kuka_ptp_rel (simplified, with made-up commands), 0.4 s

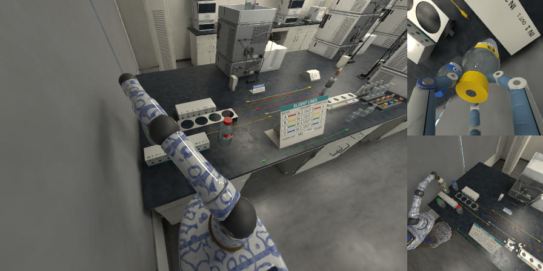R joints -29 59 -27 35 18 77 -88, 703 221 266, 23 -3 -97, -22 97 -9, 45, tips 0 -33 145, 23 15 145, -27 15 145. Torso joints 575. Base. Camera 15 124 797, 62 -23 -75, -35 -94 0

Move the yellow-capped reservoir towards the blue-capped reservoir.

PTP_REL {A1 -2.59, A2 2.91, A3 0.63, A4 1.22, A5 -0.34, A6 -3.83, A7 2.89}
GRIP(30.4)
SET_index({index_x 1.1, index_y -1.1, index_z 0.0})
SET_middle({middle_x 0.7, middle_y 0.6, middle_z -0.9})
